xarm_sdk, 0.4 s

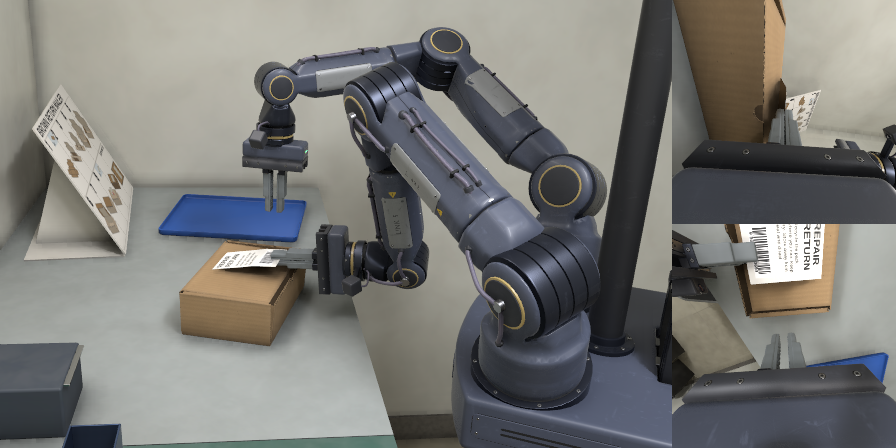R 570 -131 150, 0 0 -100, 99 16 0, 10. L 513 -25 95, 98 16 -9, 8 2 100, 0. Base. Camera 11 1098 632, 31 -88 -36, -94 -35 4
right.set_servo_cartesian([569.6, -130.6, 149.8, 179.9, -0.2, 99.5])
right.set_gripper_position(80)
left.set_servo_cartesian([512.6, -24.8, 95.2, 94.9, 0.2, 99.2])
left.set_gripper_position(0)
base.move(0.0, 0.0, 0.0)

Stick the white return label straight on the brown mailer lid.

right.set_servo_cartesian([569.5, -130.7, 149.9, 179.8, -0.1, 99.5])
left.set_servo_cartesian([511.1, -24.9, 89.5, 95.0, 0.2, 99.1])
base.move(-0.1, 0.1, 0.0)
